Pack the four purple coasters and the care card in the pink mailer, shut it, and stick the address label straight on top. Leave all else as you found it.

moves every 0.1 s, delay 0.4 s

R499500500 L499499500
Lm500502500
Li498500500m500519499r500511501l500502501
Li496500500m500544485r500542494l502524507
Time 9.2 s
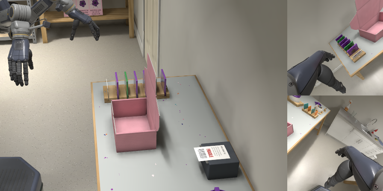C531 R387693609504600504500504400096t515488623i521606624m504606625r487607622l472604602e338671690 L430696704500600494400500500096t515512623i521394624m504394625r487393622l472396602e349697726

Li495500500m501555462r502563467l506554496
Lm502540457r503550448l507560468
Li498500500m502517470l505537455
Ll501511465
Lm500501494l500500486
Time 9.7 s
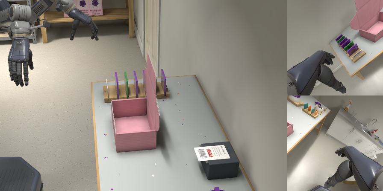C531 R387693609504600504500504400096t515488623i521606624m504606625r487607622l472604602e338671690 L430696704500600494400500500080t515512623i517394624m504440608r488439613l474424609e349697726

Lm500500495r500499495l500499494
Rm500498500
Ri498500500m500481499r500489501l500498501
Ri496500500m500456485r500458494l502476507
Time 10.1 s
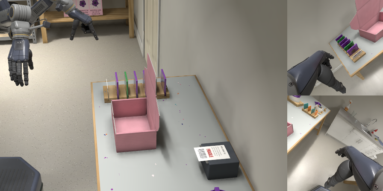C531 R387693609504600504500504400096t515488623i521606624m504606625r487607622l472604602e338671690 L430696704500600494400500500071t515512623i515395624m506457579r490461571l478462564e349697726

Ri495500500m502445462r502437467l506446496
Rm502460457r503450448l507440468
Ri498500500m502483470l505463455
Rl501489465
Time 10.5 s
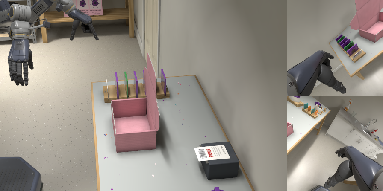C531 R387693609504600504500504400096t515488623i520606624m504593625r487599622l472602603e338671690 L430696704500600494400500500072t515512623i515394624m506457574r490460566l479461560e349697726

Rm500499494l500500486
Rt500501500i500499500m500500495r500501495l500501494 Lt500499500i500501500
R500498500499496498500t500509501i500491501 L497500506502500500500t500491502i500508502
R501496501497490496500t500514501i500488501 L495501516505500500500t500487501i500512501
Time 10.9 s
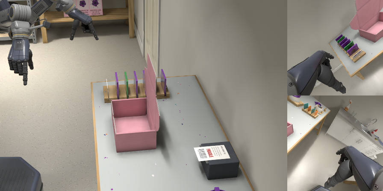C531 R387693609504600504500504400071t515488623i516605624m506544580r490539572l479538570e338671690 L430696704500600494400500500072t515512623i515394624m506457574r490460566l479461560e349697726

R503496503495484494500t500515501i500485501 L493502529509500500500t500485501i500515501
R504495503493478492500t500513500i500486500 L491504542513500500500t500489500i500512500
R505493503492476491500t500513500i500487500 L490504549515499500500t500489500i500512500
R506493503493475491500t500513500i500488500 L489505552516499500500t500488500i500512500
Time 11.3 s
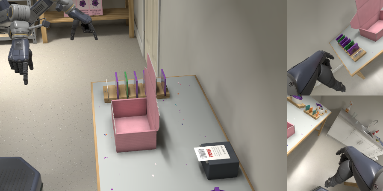C531 R387692609507600503507502400058t515496624i515596625m506543574r490540566l479539560e336673690 L429696707500600497400500500060t515504625i515403625m506457574r490460566l479461560e349697727

R506494503493475492500t500512500i500488500 L489505553516500500500t500489500i500512500
R506494502492476491500t500510500i500488500 L489505553517500500500t500490500i500512500
R506494502493475491500t500509500i500489500 L489505551517499500500t500491500i500512500
R505494502493475491500t500509500i500496500 L490505548515499500500t500491500i500505500
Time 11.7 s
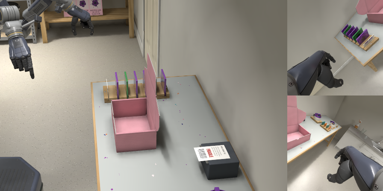C531 R391690611520598497541489409033t515513624i515579625m506543574r490540566l479539560e326681688 L425698729500598519400500500036t515489625i515419625m506457574r490460566l479461560e345700733

R506494502493475490500t500503500i500496500 L492504540512500500500t500491500i500505500
R506494502493475490500t500504500 L494503529509500500500t501490498i501512497m500500499r500500499l500500499
R506494502493475491500t500504499i500495499r500500499 L496501516506500500500t500497500i500503500m500499500r499500500l501500500
R507495502493475491500t501514496i502486496m500500497r500500497l500500498 Lt501490497i501509497m500500499r500500499l500500499
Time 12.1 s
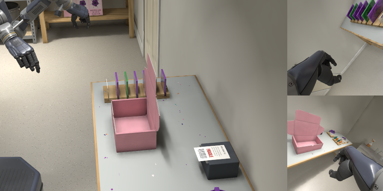C531 R394688612532595495566474430016t515524624i516567625m506543574r490540566l479539560e320689682 L422700750500592539400500499019t515478625i516432626m506457574r490460566l479461560e339703738

R507495502494475491500t500504499i500496499m500501500r500500499l500500499e496518460 Lt501481494i502516494m500500497r500500497l500500497
R507494502494475491500t501508498i501493498m500500498r500500498l500500498 Lt499502501i499496501m500500501r501500500l500500501
R506493502494477491500t499493502i498508502m500500502r500500502l500500501 Lr500500501l500500501
R504495502495480492500t499494502e500508468 L498500500m500500502
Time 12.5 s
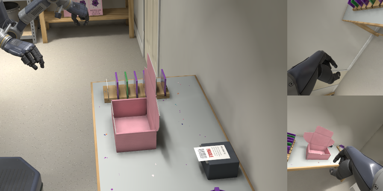C531 R397685613546589499582457463008t515530624i516563625m506543574r490540566l479539560e315701666 L420701762500587550400500499007t516470624i516439625m506456574r490460566l479461559e335705740

R504497502496482493500e517501492
R504496503496484494500e526497502
R504495502496486495500e527495502
R502497500497491496500e519496501
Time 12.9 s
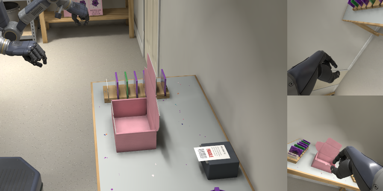C531 R401683613555583508584445498003t515534623i516560624m506543573r490540565l478539559e313708647 L420701761500587550400500499006t515468624i515438625m506456574r490460566l478461559e335705740

hold
R498499500
hold
hold
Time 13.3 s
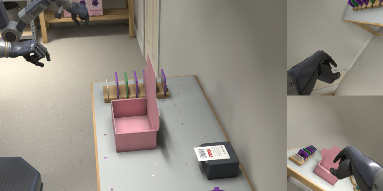C531 R403681614559579516577439520009t515529624i515563625m506544575r490540566l478539560e321708645 L420702762500587550400500499009t515470625i515436625m506456574r490460566l478461559e335705740

hold
hold
hold
R498499500
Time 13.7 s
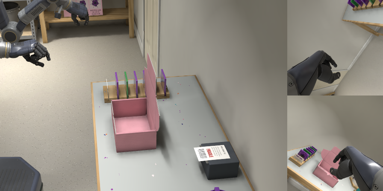C531 R403681614560579516576438522009t515529624i515563625m506544575r490540566l478539560e323707645 L420701761500587550400500499009t515470625i515436625m506456574r490460566l478461559e335705740

hold
hold
hold
B500499500
B503495501
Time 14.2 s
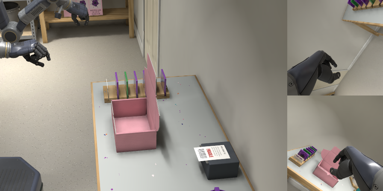C531 R403681614560579516576438521009t515529624i515563625m506544575r490540566l478539560e323707645 L420702761500587550400500499009t515470625i515436625m506456574r490460566l478461559e335705740

B506488502
B510479503
B514471504
B517465506
B520459507
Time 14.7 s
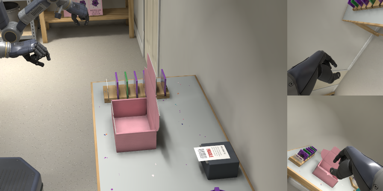C531 R403680614560579516576438522009t515529624i515563625m506544575r490540566l478539560e323707644 L420702761500587550400501499009t515470625i515436625m506456574r490460566l478461559e335705739

B523453507
B526449508
B527445509
B528442509
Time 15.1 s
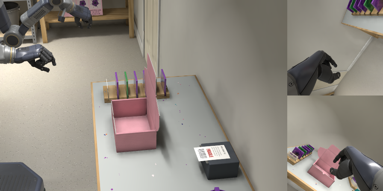C531 R413681599559579517575438523009t515529624i515563625m506544575r490540566l478539560e333707628 L427702747499587550400500497009t515470625i515436625m506456574r490460566l478461559e342705724

B530440509
B531439510
B530439510
B529440509
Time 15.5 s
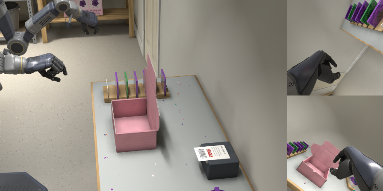C531 R426681582559579519575438525009t515529624i515563625m506544575r490540566l478539560e343707611 L436702729498587550400500495009t515470625i515436625m506456574r490460566l478461559e351705707

B528442509
B527446509
B525450508
B523454507
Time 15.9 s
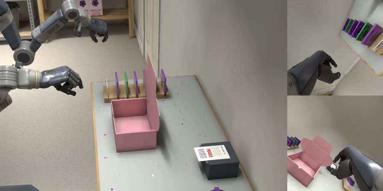C531 R445681556558579521574438527009t515529624i515563625m506544575r490540566l478539560e363707580 L451702703496587550400500492009t515470625i515436625m506456574r490460566l478461559e367705676

B520459507
B517466506
R497499502500500500500 B513473504
B510480503
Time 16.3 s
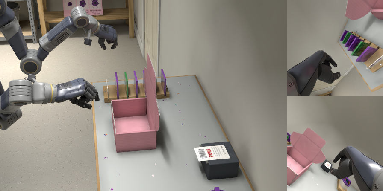C531 R458681539558579522573438529009t515529624i515563625m506544575r490540566l478539560e374707564 L460701687495587550401500489009t515470625i515436625m506456574r490460566l478461559e376705660

B506488502
B502495501
hold
hold
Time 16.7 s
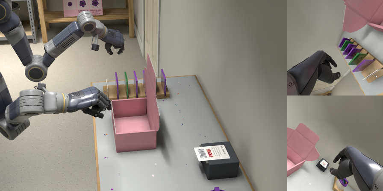C531 R468681527557579523573438530009t515529624i515563625m506544575r490540566l478539560e384708550 L468701675494586550401500488009t515470625i515436625m506456574r490460566l478461559e385705646

hold
hold
hold
R500500499
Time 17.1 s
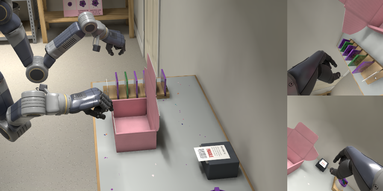C531 R469681526557579523573438530009t515529624i515563625m506544575r490540566l478539560e386708547 L468701674494587550401500487009t515470625i515436625m506456574r490460566l478461559e386705643

hold
hold
hold
R499505500e501505500 L499505500e501505500
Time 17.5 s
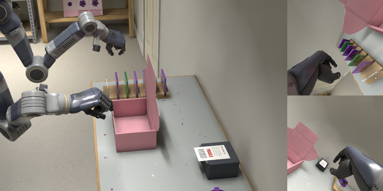C531 R469681526557579523573438530009t515529624i515563625m506544575r490540566l478539560e386707547 L468702674494587550401500488009t515470625i515436625m506456574r490460566l478461559e386705643

R499513500e501513500 L499513500e501513500
R499520500e499519500 L499520500e500519500
R499523500e495521498 L499522500e499521500
R499522500e495521498 L499522500e499521500
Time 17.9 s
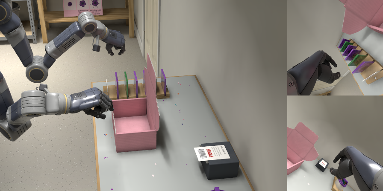C531 R469682526557579523573438530009t515529624i515563625m506544575r490540566l478539560e386708547 L468702674494587550401501487009t515470625i515436625m506456574r490460566l478461559e386706643

R498518500e502519501 L499518500e501519500
R498511500e509514504 L499510500e504515501
hold
hold
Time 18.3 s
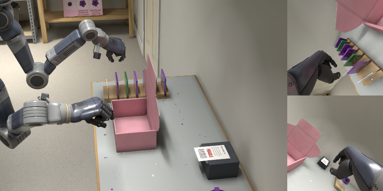C531 R469692526557579523573438530009t515529624i515563625m506544575r490540566l478539560e384717546 L468712674494587550401500487009t515470625i515436625m506456574r490460566l478461559e386715643

hold
hold
hold
L499508498502500501500
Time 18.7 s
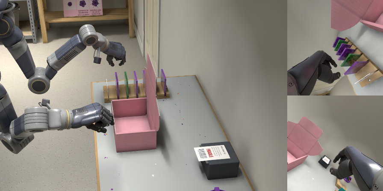C531 R469694526557579523573438530009t515529624i515563625m506544575r490540566l478539560e386721547 L469715674494587550401501488009t515470625i515436625m506456574r490460566l478461559e387719643

L498516498503499501500
L498519498503499500500
L499518499
L499511500500500500500
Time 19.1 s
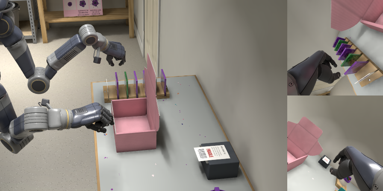C531 R469694526557579523573438530009t515529624i515563625m506544575r490540566l478539560e386721547 L468716674494586551401500487009t515470625i515436625m506456574r490460566l478461559e386719643

hold
L499500500
hold
hold
